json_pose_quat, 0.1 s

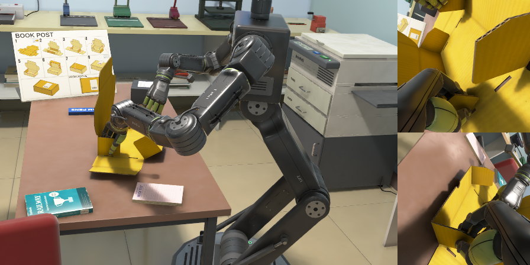R 367 -102 66, 31 2 -95, -8 100 0, 0, tips 16 43 121, 23 55 124, 4 56 124, -13 55 122, -28 56 109. L 473 131 20, 35 4 -93, -5 100 3, 0, tips 14 -44 122, 21 -57 126, 4 -55 124, -12 -52 121, -27 -53 109. Base. Camera 138 1577 762, 3 -91 -40, -100 -6 8
{"right": {"position": [0.367, -0.102, 0.066], "rotation": [0.157, -0.041, 0.987, 0.006], "gripper": 0.000, "thumb": [0.016, 0.043, 0.121], "index": [0.023, 0.055, 0.124], "middle": [0.004, 0.056, 0.124], "ring": [-0.013, 0.055, 0.122], "little": [-0.028, 0.056, 0.109]}, "left": {"position": [0.473, 0.131, 0.020], "rotation": [0.181, -0.021, 0.983, 0.017], "gripper": 0.000, "thumb": [0.014, -0.044, 0.122], "index": [0.021, -0.057, 0.126], "middle": [0.004, -0.055, 0.124], "ring": [-0.012, -0.052, 0.121], "little": [-0.027, -0.053, 0.109]}, "base": [0.000, 0.000, 0.000]}

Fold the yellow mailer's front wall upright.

{"right": {"position": [0.382, -0.103, 0.064], "rotation": [0.144, -0.042, 0.989, 0.002], "thumb": [0.019, 0.068, 0.108], "index": [0.020, 0.040, 0.117], "middle": [0.004, 0.050, 0.121], "ring": [-0.012, 0.051, 0.120], "little": [-0.028, 0.056, 0.110]}, "left": {"position": [0.472, 0.133, 0.013], "rotation": [0.175, -0.020, 0.984, 0.022], "thumb": [0.017, -0.070, 0.108], "index": [0.019, -0.037, 0.117], "middle": [0.004, -0.048, 0.121], "ring": [-0.012, -0.049, 0.119]}}
